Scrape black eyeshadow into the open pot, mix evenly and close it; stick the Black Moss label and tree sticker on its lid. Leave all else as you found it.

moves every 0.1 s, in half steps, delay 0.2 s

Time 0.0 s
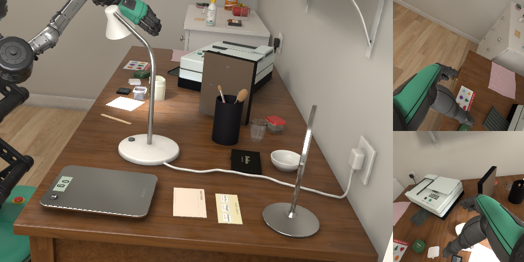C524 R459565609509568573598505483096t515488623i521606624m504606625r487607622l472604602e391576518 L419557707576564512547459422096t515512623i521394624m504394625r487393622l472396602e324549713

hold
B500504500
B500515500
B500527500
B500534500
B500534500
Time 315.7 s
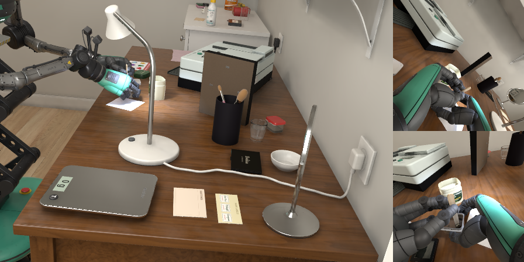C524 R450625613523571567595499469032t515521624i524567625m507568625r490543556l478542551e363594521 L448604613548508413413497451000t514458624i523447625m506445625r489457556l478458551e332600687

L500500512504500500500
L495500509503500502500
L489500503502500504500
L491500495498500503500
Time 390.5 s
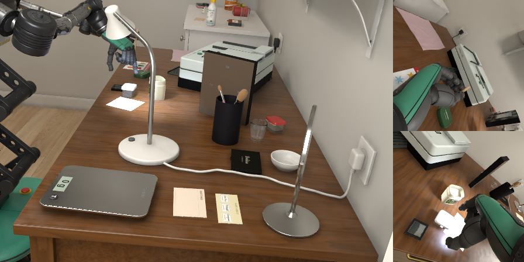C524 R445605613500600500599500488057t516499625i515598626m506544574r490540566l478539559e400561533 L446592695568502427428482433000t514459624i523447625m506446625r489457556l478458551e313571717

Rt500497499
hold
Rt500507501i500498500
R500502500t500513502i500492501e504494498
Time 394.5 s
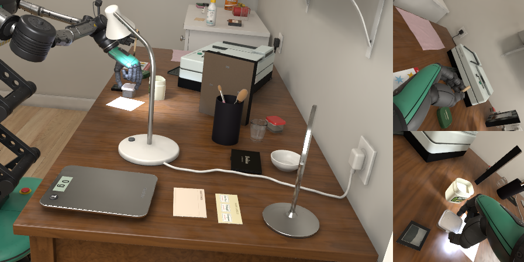C524 R450619612500600500599500488025t515519624i515574625m506544574r490540566l479539559e398565534 L446592695568502427428482433000t515459625i525447625m507447625r489457556l478458551e313571717

Rm500500497r500500497l501501498
Rm500500497l501501498
Rt500507499i500493499m500500497r500500497l500500498
hold
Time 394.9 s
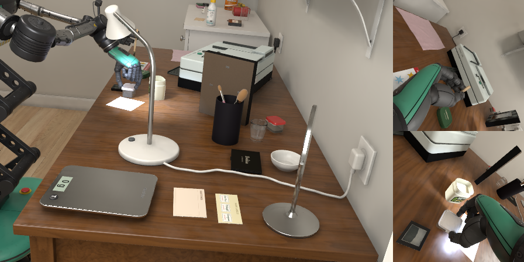C524 R450619612500600500599500488023t515520624i515573625m506544570r490540562l479540555e398565534 L446592695568502427428482433000t515459625i525447625m507447625r489457556l478458551e313571717

Rm500500497r500501498l500501498
hold
hold
Ri501493499r500501499
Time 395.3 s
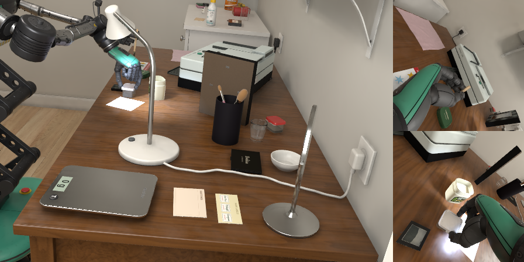C524 R450619612500600500599500488024t515520624i515573625m506544567r490540559l479541553e398565534 L446592695568502427428482433000t515459625i525447625m507447625r489457556l478458551e313571717

Lt503484494m498509495
hold
R500498500
R500494500 Lm500507496
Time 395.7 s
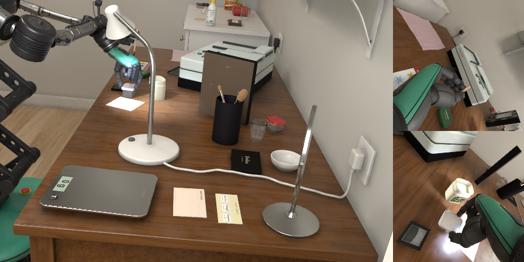C524 R450619612500600500599500488023t515520624i515573625m506544566r490541558l479541553e398565534 L446592695568502427428482433000t515459625i525447625m506447625r489457556l478458551e313571717

R500492500
R500492500t500508499i501492499
hold
hold
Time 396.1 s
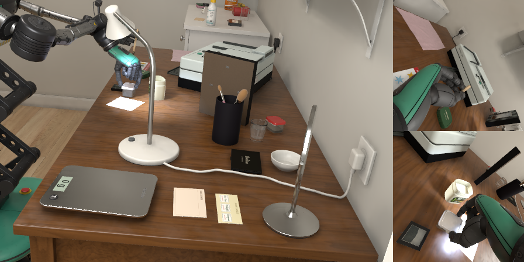C524 R450618612500600500599500488023t515520624i515573625m506544566r490541558l479541553e399565534 L446592695568502427428482433000t516459625i525446625m505447625r489457556l478458551e313571717

Rt501507499i501494499
hold
Ri500494499
Rt500505499i500495499m500501499
